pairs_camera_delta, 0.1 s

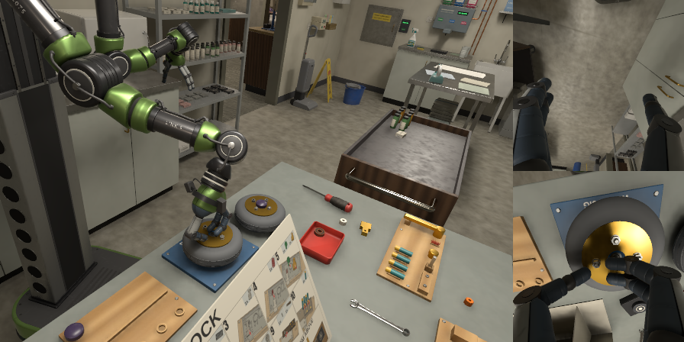R -120 164 820, -9 86 51, 60 -36 72, 18, tips 0 -18 129, 12 17 131, -12 17 130. L -361 -401 1504, -5 79 61, -91 -29 29, 126, tips 0 75 145, 12 -74 147, -12 -74 147. Base. Camera 648, 12 -86 -50

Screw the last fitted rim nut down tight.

R: position x=-2 y=+0 z=+4 rotation rx=+3.8 ry=-32.1 rz=-17.5 grip=-1 thumb thumb_x=+0 thumb_y=-1 thumb_z=+0 index index_x=+0 index_y=+0 index_z=+0 middle middle_x=+0 middle_y=-1 middle_z=+0 | L: position x=+0 y=+0 z=+0 rotation rx=+0.0 ry=+0.0 rz=-0.1 | base forward=+0 left=+0 turn_left=+0.0
